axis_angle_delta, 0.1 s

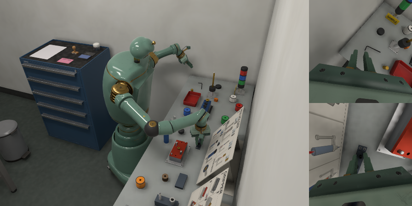R 592 -203 33, -1 1 -100, -88 -48 0, 18. L 341 528 150, 59 27 -76, 42 -91 1, 19. Base. Camera 789 -1327 1157, -32 74 -59, 93 37 -4

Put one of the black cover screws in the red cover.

right position: 0.0 0.0 0.0; rotation: -0.43 -0.90 -0.04 0.1; gripper: 0.0
base: 0.0 0.0 0.0
